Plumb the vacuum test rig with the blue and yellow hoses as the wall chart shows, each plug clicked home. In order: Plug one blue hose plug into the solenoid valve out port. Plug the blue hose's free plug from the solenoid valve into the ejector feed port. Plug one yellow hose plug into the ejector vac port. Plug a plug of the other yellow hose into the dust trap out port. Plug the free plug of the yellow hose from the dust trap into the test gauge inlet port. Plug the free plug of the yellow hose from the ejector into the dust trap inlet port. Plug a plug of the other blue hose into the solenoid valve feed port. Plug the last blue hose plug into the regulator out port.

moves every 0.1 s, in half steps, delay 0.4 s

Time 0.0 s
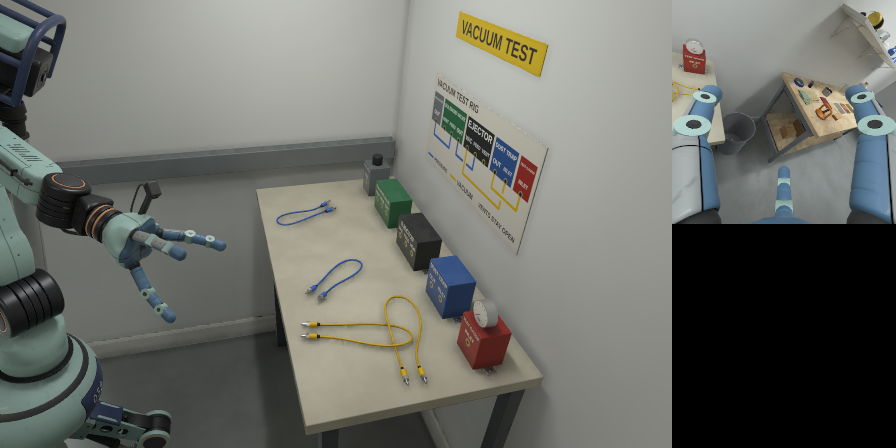C534 R444623396589528463463497407142t500418647i571541647m429541647e316596466

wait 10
R503502505500498502500
R514504516497490506500
R532512542492476511500
R549524571489460518500
R559536599484444526500
R556550625478430533500
R546564650473416538500
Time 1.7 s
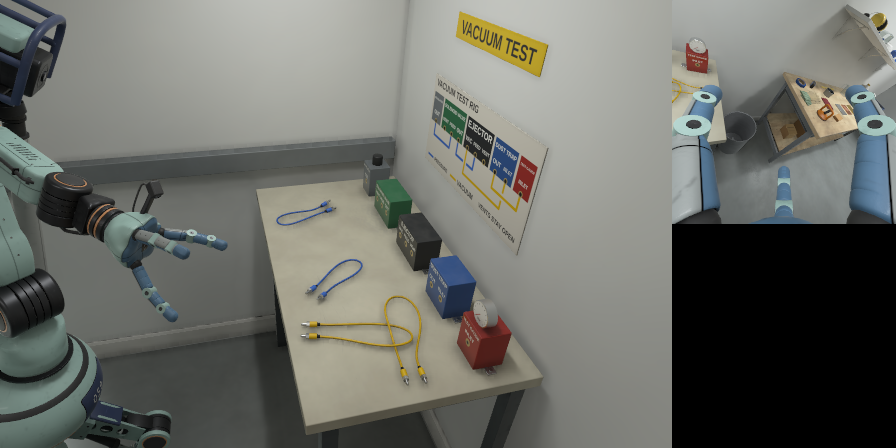C534 R446624399590530467468494406142t500418647i571541647m429541647e317595465

R524580662470406544500
R496592661468398549500
R465598648465394555500
R439596622462392557500
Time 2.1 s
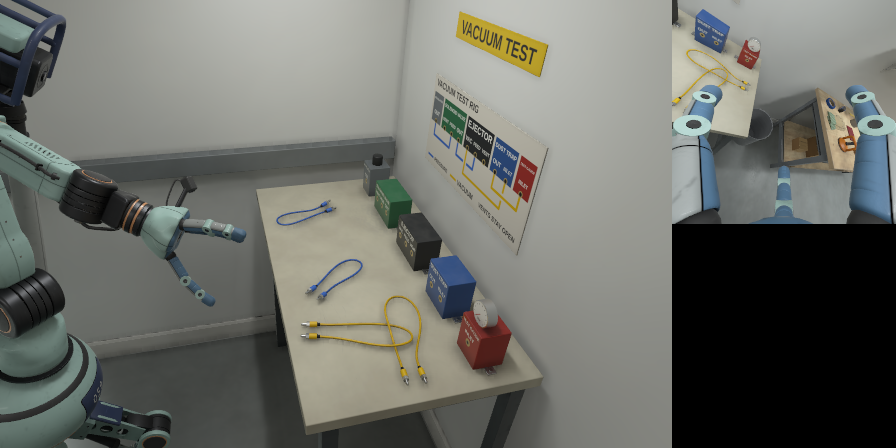C534 R458634424588548502514477404142t500418647i571541647m429541647e325592455

R420590594460392560500
R411574560457396562500
R418552531458406560500
R430530509456416558500
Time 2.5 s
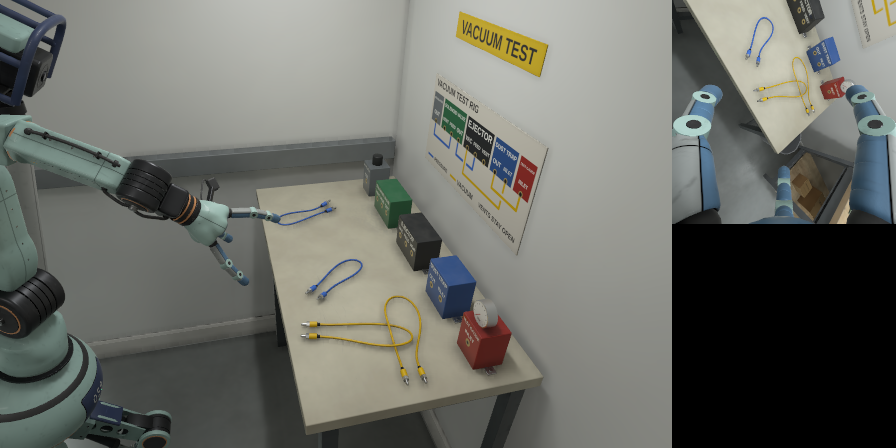C534 R453655458547580537582475449142t500418647i571541647m429541647e341592447

R444510497455426553500
R461494494458436548500
R475482494461448542500
R484476497464460535500
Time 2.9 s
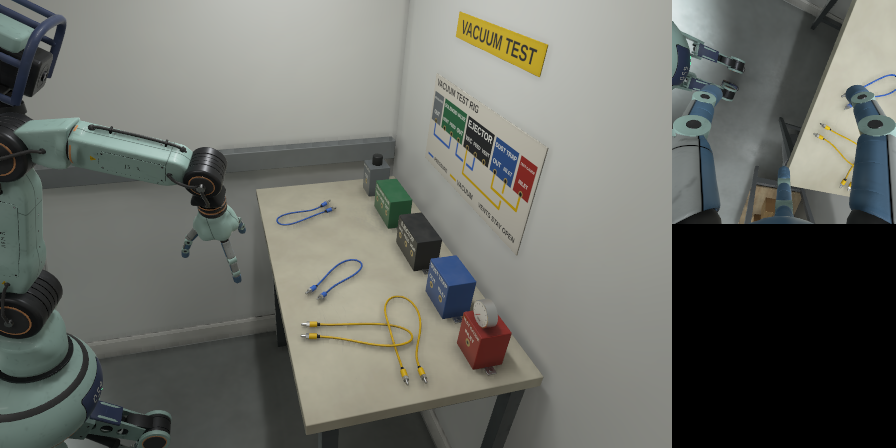C534 R433669468483597517597513522142t500418647i571541647m429541647e361596448

R490476500469470525500
R493480503477478518500
R498490502488488510500
R500496500495496505500
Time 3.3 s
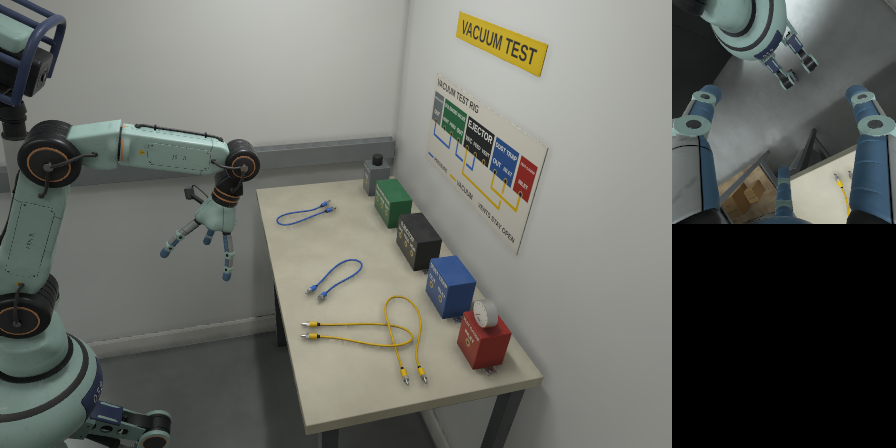C534 R425667466455585474570552549142t500418647i571541647m429541647e373602455

hold
hold
R498502500t500511500i491495500m509495500
Rt500512500i490494500m510494500
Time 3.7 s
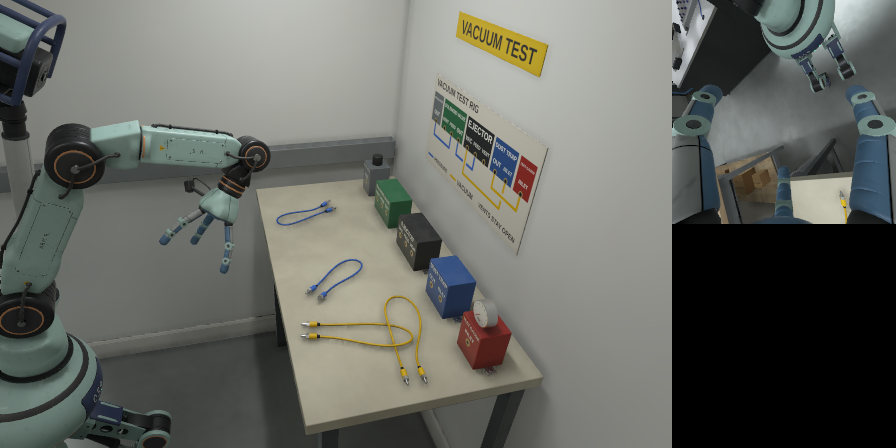C534 R424664466450575457556566549142t500418647i571541647m429541647e377604458

R500502500t500511500i490494500m510494500
Rt500507499i491495499m509495499
Rt500506500i491495500m509495500
Rt500505500i490494500m509495500
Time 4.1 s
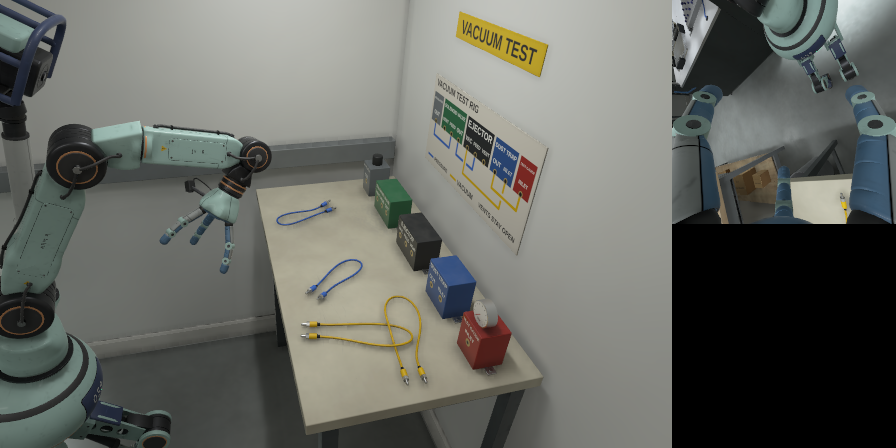C534 R424664466450575456556566549137t500424647i566538647m434538647e377604458

Rt500506500i490494500m510494500
Rt500507500i490494500m510494500 B502500500
Rt500508500i490494500m510494500 B509502501
Rt500508500i490494499m510494499 B519504502
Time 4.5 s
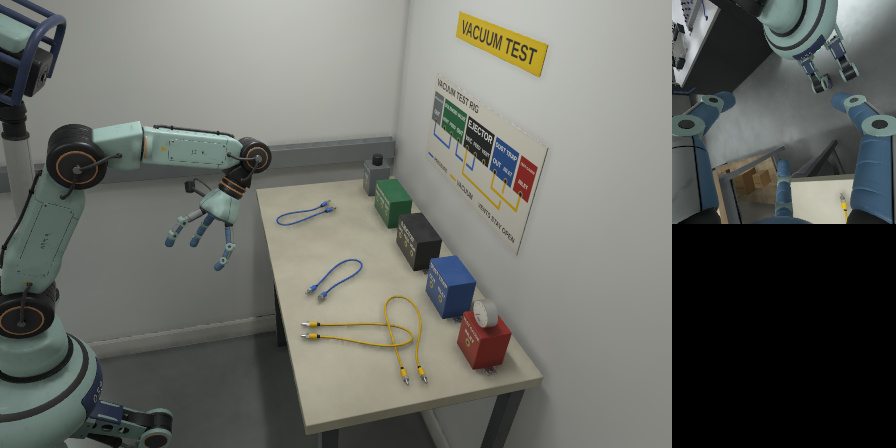C534 R424664466450575456556566549112t500434647i555532647m445531647e377604458

Rt500508500i490494495m510494495 B529507504
Rt500508500i490494491m510494491 B538509505
Rt500509500i489494487m512493487 B547511506
Rt500511496i490494490m510494490 B554512506
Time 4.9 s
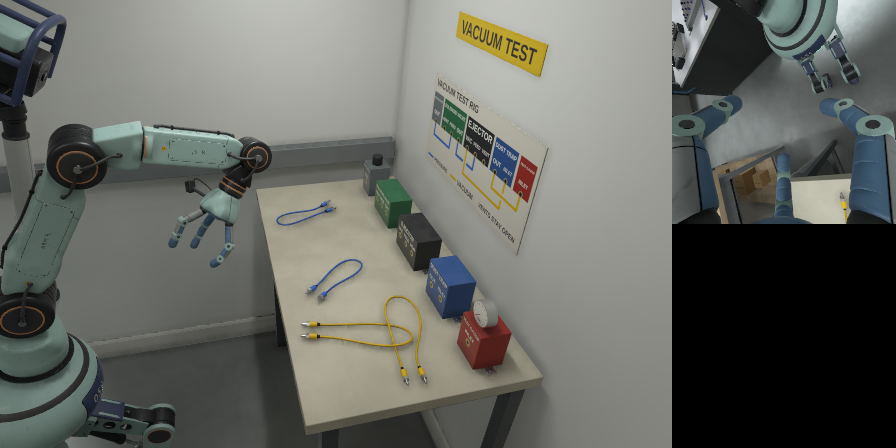C534 R425664466450575456556566549089t500442647i543525647m457525647e380604460

Rt500512492i490495494m510495494 B559513507
Rt500512489i491495498m509495498 B563514508
Rt500512489i490494499m510494499 B563515508
Rt500510493i496497500m505497500 B563515507
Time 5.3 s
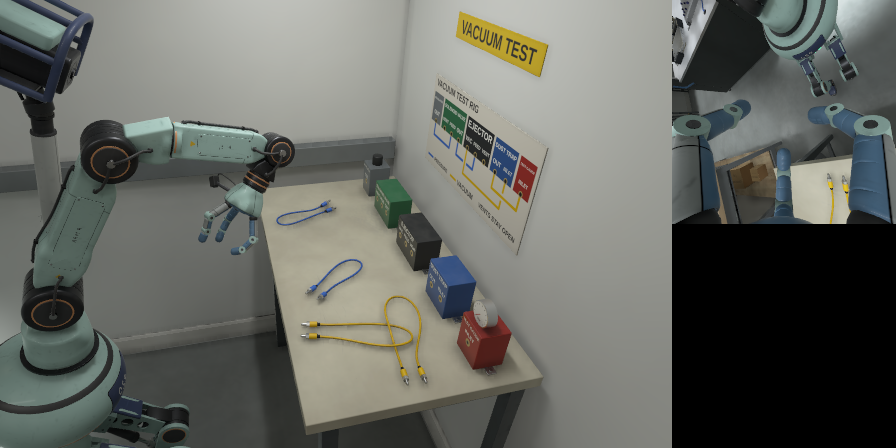C534 R442664475451575456556566550061t500453647i529517636m471517636e399604468

Rt500508497i496497500m504497500 B562514507
Rt500506499i498499500m502499500 B560513507
Rt500505500 B553512507
Rt500504500 B548511506
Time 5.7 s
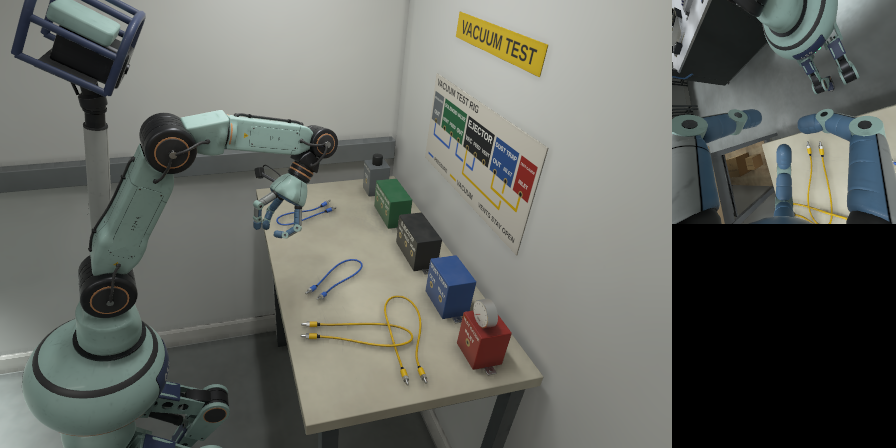C534 R468664489452575454554566551034t500468635i519511633m481511633e425604481

Rt500503499i498499499m502499499 B540509505
Rt500507496i492496495m508496495 B530507504
Rt500502499i498499499m502499499 B520504502
Rt500506497i493496495m508496495 B510502501
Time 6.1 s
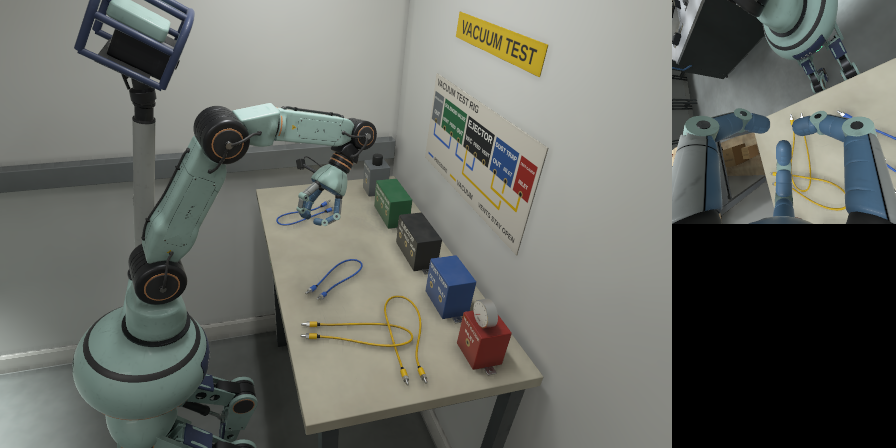C534 R491664501453575453553566553025t500476633i516509632m484509633e447604492

Rt500500501i501500501m499500501
Rt500504499i496497498m504497498
Rt500499503i505503504m494503504
hold
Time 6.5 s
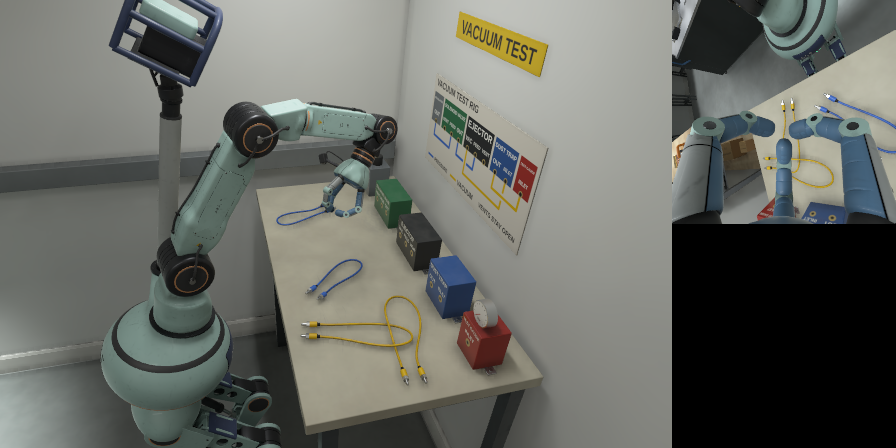C534 R502664508453575453553567553015t500481631i512507630m488507630e456604497

hold
hold
hold
R500504500
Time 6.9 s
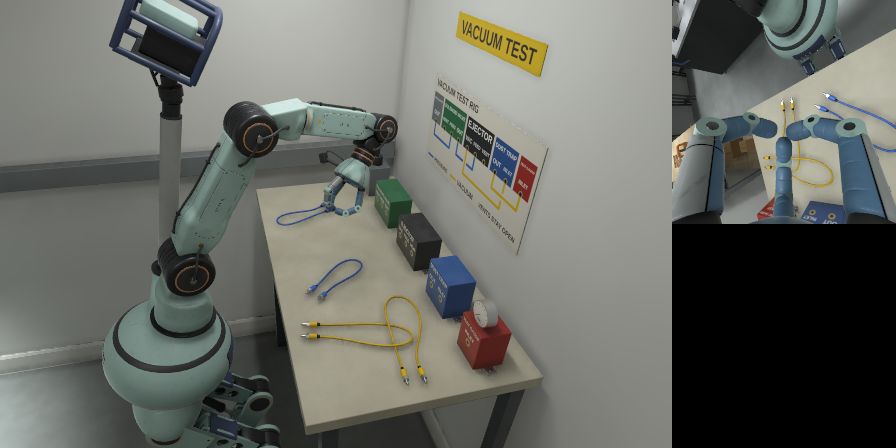C534 R502664507453575453553566553015t500483632i513507631m487507631e456604497

R500514500e500514500
R500528500e500530500
R500540500e502540500
R500550500e504542501
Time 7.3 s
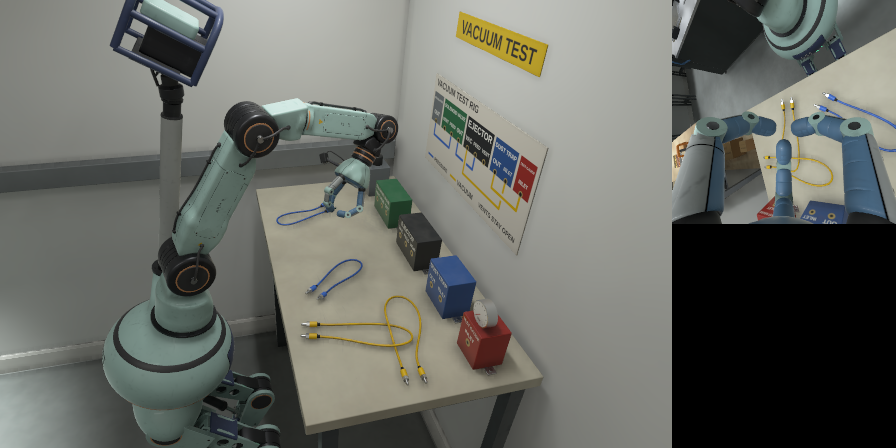C534 R502664507453575453553566553020t500482633i515509632m485509633e456604497

R502554500e504544501
R502550500e504542501
R502544500e502540499
R500540500e502540499
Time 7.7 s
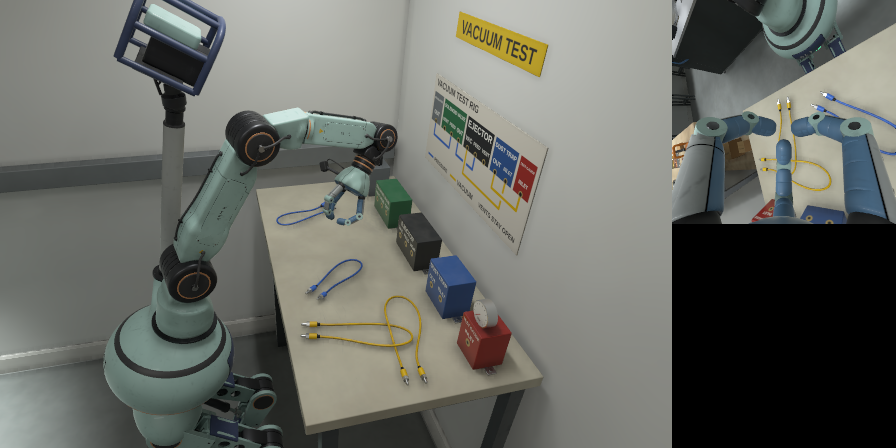C534 R502673507453575453553567553020t500482633i515509632m485509633e456612497

R500538500e502542499
R500538500e502542499
R500542500e502542499
R500542500e502542499
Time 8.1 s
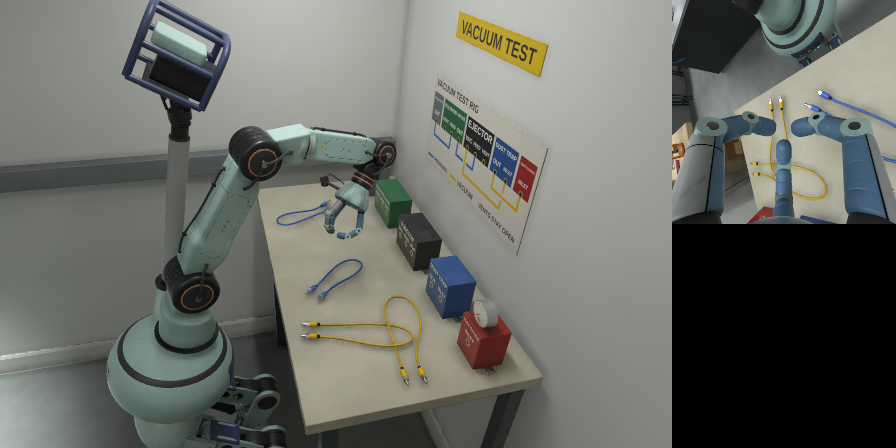C534 R502684508453575453553566553020t500482633i515509632m485509633e457621496

R500536500e501540496
R498528500e499538496
R498516500e499528496
hold
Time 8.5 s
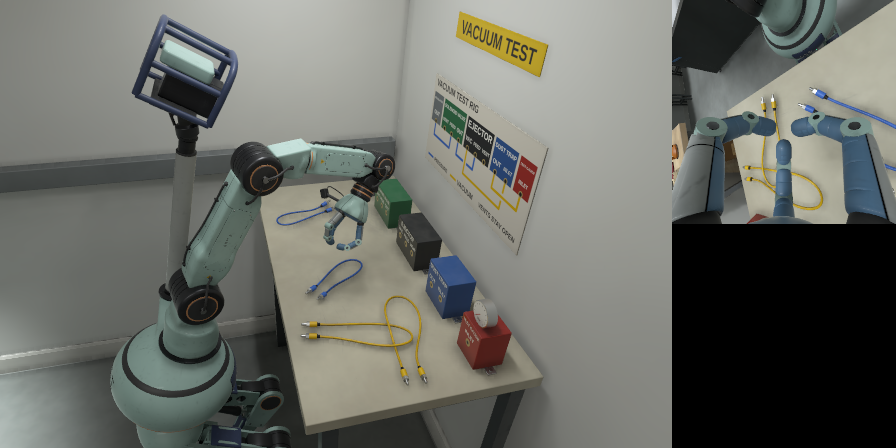C534 R502693508453575453553566553020t500482633i515509632m485509633e457630496

hold
hold
hold
hold
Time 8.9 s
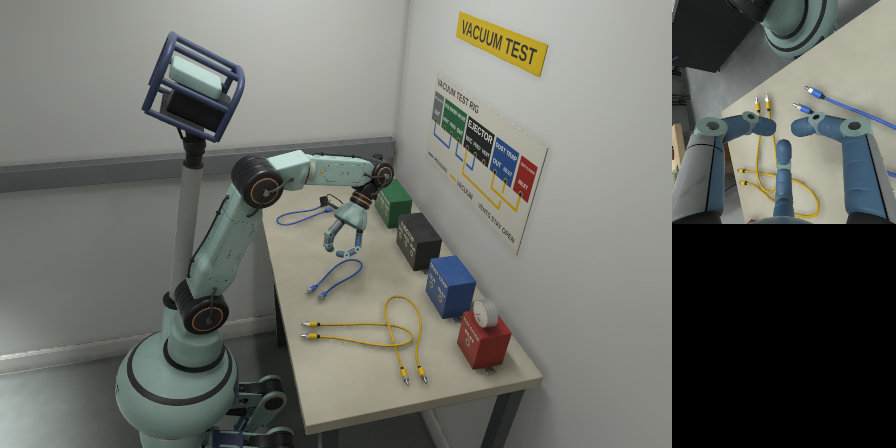C534 R502696508453575453553566553020t500482633i515509632m485509633e457636495

R502516500505500495500
R505536503511500488500
R509558506513500487500
R513576507511500490500
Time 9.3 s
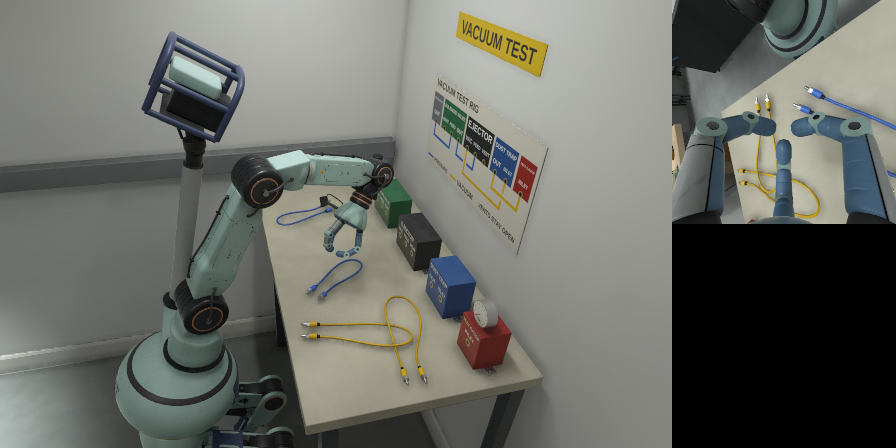C534 R502696508453575453553566553020t500482633i515509632m485509633e457636495

R508580502500502500500
R500574498489502510500
R497552497489500512500
R497530497492498508500
